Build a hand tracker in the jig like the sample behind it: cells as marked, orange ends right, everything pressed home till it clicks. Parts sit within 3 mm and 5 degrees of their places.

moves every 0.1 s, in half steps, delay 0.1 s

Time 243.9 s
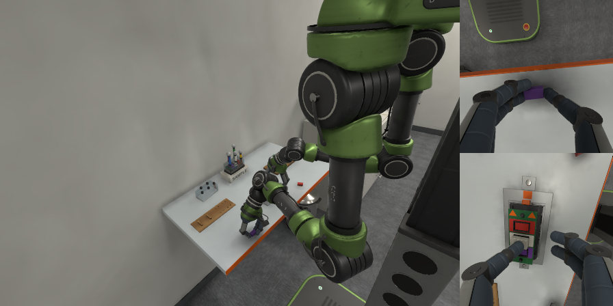C531 R540672458495600504582507443039t500473646i512528647m488529647e639624420 L507686400500600500416500445020t500518646i512484646m488478647e555623331

hold
Rt500492501
Lm500503499
Rt500495500
R502506499t500498500
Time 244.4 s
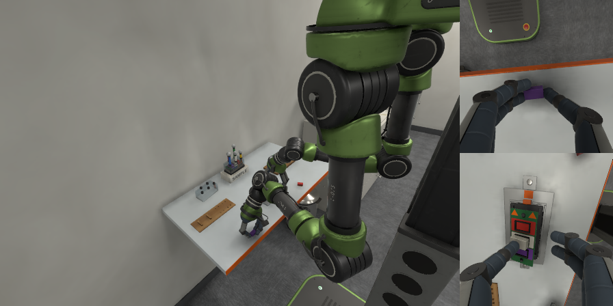C531 R539673458495600503582506443046t500465647i512528647m488529647e638624420 L507686400500600500416500445020t500518646i512484647m488478647e555623331

Rt500500499
Rm500499500
R502500499t500505499i500498500m500498500
R502494499t500511498i500494499m500494499
R502488499498500497500t500517496i500489498m500490498
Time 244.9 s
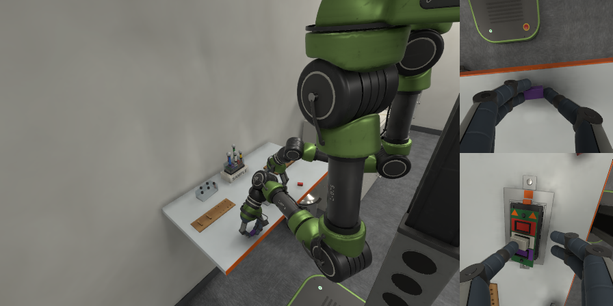C531 R539673458496600503582505443040t500469646i512526647m488527646e638624420 L507686400500600500416500445020t500518646i512484647m488478647e555623331

R503486498497500495500t500517495i500489497m500489497
R502484499494500492500t500496501i500505501m500505501
R502484499494500492500
R502486499494500492500
hold
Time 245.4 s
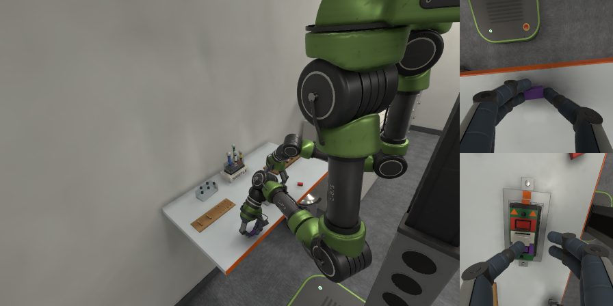C531 R540670458501600499582499443037t500472645i512527647m488527647e635624421 L507686400500600500416500445020t500518646i512484647m488478647e555623331

Rm500501500
hold
hold
R502496499
R503492500501504502500
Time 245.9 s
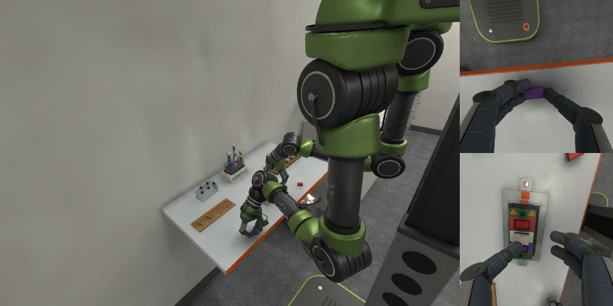C531 R540669458502600499582498443039t500471645i512528647m488528647e635624421 L507686400500600500416500445020t500518646i512484647m488478647e555623331

R512482513504524512500
R523472528506548523500
R535464542508576531500 L502500499
R541460550508596539500
R541460550503608542500 L502492499
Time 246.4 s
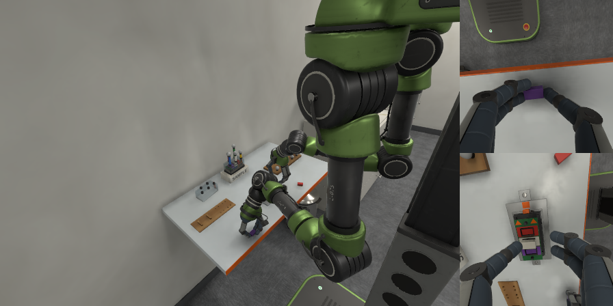C531 R544664464487599504555511417039t500471645i512528647m488528647e642623419 L507686400500600500416500445020t500518646i512484647m488478647e555623331

R539460548500614544500 L503484505500504500500
R537462545495614545500 L513474532500518500500
R538466542491614546500 L527466565500540500500
R538468539485614548500 L540458600500570500500
R538470536482612550500 L547454621500596500500
